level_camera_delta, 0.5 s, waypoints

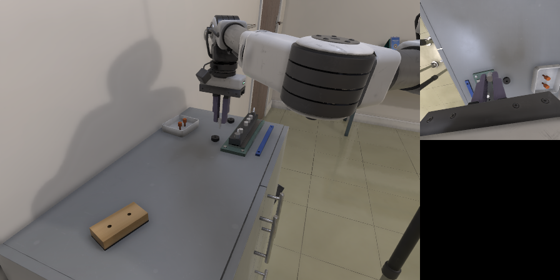R 38 292 667, -1 100 -1, -92 0 39, 12. Base. Camera 419, 2 48 88, 100 -3 0

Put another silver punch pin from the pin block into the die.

R579518606500500500488 B500500500
